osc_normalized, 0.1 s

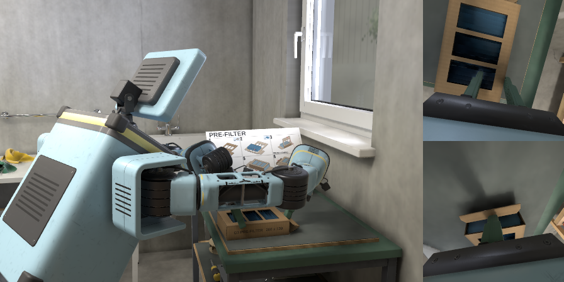R 595 -252 816, -31 19 -93, -51 -86 -1, 0. L 422 -196 827, 29 -16 -94, -52 -86 -2, 46. Base. Camera -443 -1020 1294, 66 73 -17, 74 -68 -1

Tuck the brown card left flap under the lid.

[0.000, 0.000, 0.000, 0.000, 0.000, 0.000, 1.00, 0.000, 0.000, 0.000, 0.000, 0.000, 0.000, 0.23, 0.000, 0.000, 0.000]
